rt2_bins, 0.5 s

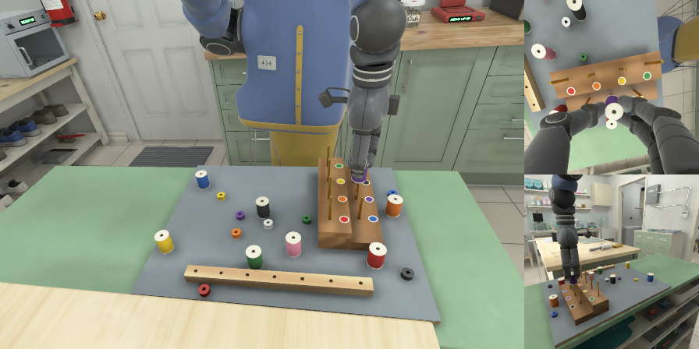R 554 272 136, -5 1 -100, -100 8 5, 16, tips 0 -19 176, 15 19 177, -15 20 177. Camera 1080 272 509, -73 -30 -61, -32 94 -9

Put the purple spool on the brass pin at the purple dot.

0 128 128 117 128 128 128 253 128 128 128 128 128 128 128 128 128
